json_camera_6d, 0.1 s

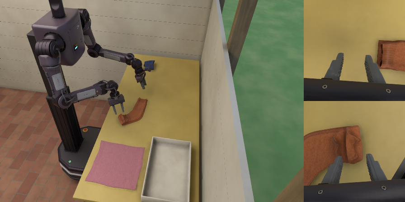R -238 77 1692, 16 87 46, -92 30 -25, 45. L -61 -124 1896, 26 75 60, -22 65 -73, 40. Base. Camera 1280, 3 -74 -68
{"right": {"position": [-0.238, 0.077, 1.692], "rotation": [0.356, 0.387, -0.851, -0.920, 0.303, -0.247], "gripper": 0.045}, "left": {"position": [-0.061, -0.124, 1.896], "rotation": [0.941, -0.060, -0.334, -0.216, 0.654, -0.725], "gripper": 0.040}, "base": [0.000, 0.000, 0.000]}

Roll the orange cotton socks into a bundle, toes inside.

{"right": {"position": [-0.237, 0.080, 1.693], "rotation": [0.356, 0.387, -0.851, -0.920, 0.303, -0.247], "gripper": 0.045}, "left": {"position": [-0.061, -0.124, 1.896], "rotation": [0.941, -0.060, -0.334, -0.216, 0.654, -0.725], "gripper": 0.040}, "base": [0.000, 0.000, 0.000]}
